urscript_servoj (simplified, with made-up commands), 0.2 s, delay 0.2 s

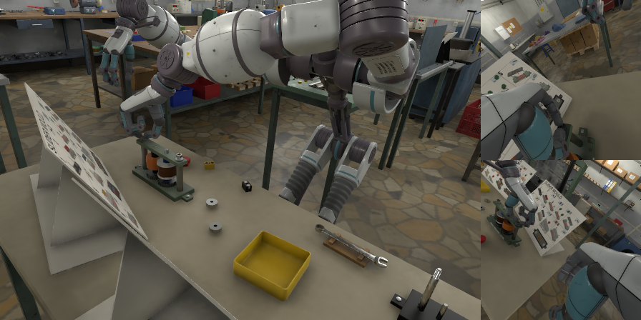R joints 17 78 42 115 90 -81 -1, 573 -531 204, 0 0 -100, 94 35 0, 51, tips 21 22 153, 30 93 155, 6 94 154. L joints 147 12 -114 100 85 -39 43, 694 -226 113, 0 0 -100, -62 78 0, 0, tips 25 -45 132, 28 -72 136, 9 -55 80. Torso joints 348. Base. Camera 1152 531 514, -67 -57 -47, -67 74 7
right: servoj([0.2985, 1.3557, 0.7263, 2.0103, 1.5771, -1.4098, -0.0226])
right: rq_move(146)
right: set_thumb([0.021, 0.022, 0.153])
right: set_index([0.030, 0.093, 0.155])
right: set_middle([0.006, 0.094, 0.154])
left: servoj([2.5593, 0.2149, -1.9844, 1.7468, 1.4850, -0.6751, 0.7562])
left: rq_move(255)
left: set_thumb([0.025, -0.045, 0.132])
left: set_index([0.028, -0.072, 0.136])
left: set_middle([0.009, -0.055, 0.080])
set_torso([0.348])
set_base([0.000, 0.000, 0.0000])

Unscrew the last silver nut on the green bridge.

right: servoj([0.2985, 1.3533, 0.7273, 2.0082, 1.5773, -1.4102, -0.0260])
right: rq_move(147)
left: servoj([2.5046, 0.1389, -1.8856, 1.7933, 1.1904, -1.1612, 1.5584])
left: rq_move(254)
left: set_thumb([0.026, -0.057, 0.127])
left: set_index([0.030, -0.058, 0.128])
left: set_middle([0.009, -0.055, 0.079])
set_base([0.000, 0.000, -0.0003])
